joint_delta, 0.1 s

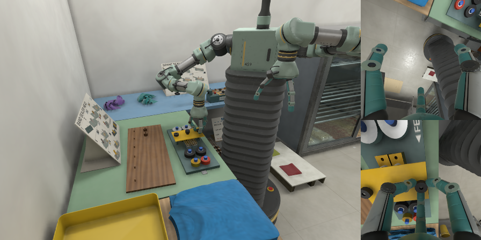R joints 37 55 -65 133 -163 115 121, 308 -248 85, 0 0 -100, -3 100 0, 23, tips 0 -19 146, 17 10 146, -16 9 146. L joints 100 33 -84 113 -119 120 -50, 435 122 361, 0 0 -100, 0 -100 0, 142, tips 0 82 147, 71 -41 147, -71 -41 147. Torso joints 497. Base. Camera 1268 94 674, -80 -38 -46, -41 91 -4

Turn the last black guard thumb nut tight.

R523506471501515481405504t500497499i503501499m498502499 B500500500
